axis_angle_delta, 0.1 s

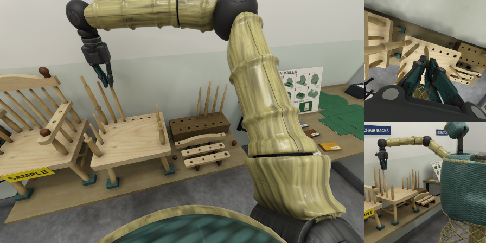R 783 36 490, 0 0 -100, -17 -99 0, 9. Base. Head -24 43. Camera 125 -34 780, 67 -29 -68, -40 -92 0

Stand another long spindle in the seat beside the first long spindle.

position: 0.0 -0.1 -2.3; rotation: -0.10 0.99 -0.05 0.3; gripper: 0.0
base: 0.0 0.0 0.0
head: 0.1 0.0
